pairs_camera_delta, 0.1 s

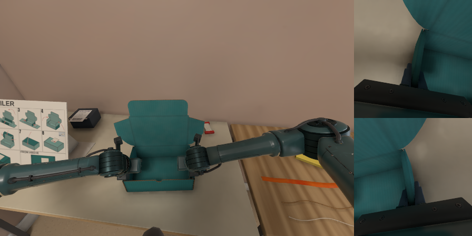R 55 199 587, -2 40 92, 100 -2 3, 9. L -185 206 578, -1 39 92, 100 -3 2, 9. Base. Camera 526, 0 -82 -58

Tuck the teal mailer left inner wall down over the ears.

R: position x=-1 y=-2 z=-2 rotation rx=+0.5 ry=-0.4 rz=-0.3 grip=+11 | L: position x=-3 y=+5 z=+3 rotation rx=+0.5 ry=-0.4 rz=-0.3 grip=+11 | base forward=+0 left=+0 turn_left=+0.0
